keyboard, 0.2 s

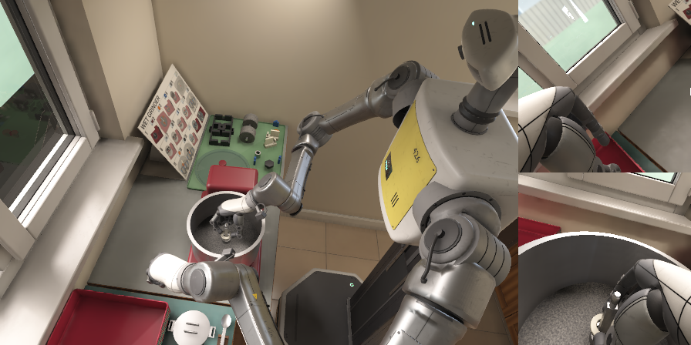R -28 950 549, -11 93 -34, -95 1 31, 14, tips 16 30 122, 18 71 124, 7 48 68, -11 47 60. L -159 829 348, -16 98 8, 88 18 -44, 14, tips 15 -29 134, 16 -72 136, 7 -47 80, -11 -43 71. Base. Camera 1101, 6 76 65, 100 -8 0

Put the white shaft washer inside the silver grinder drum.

R> d1 f14 x14 L> x1
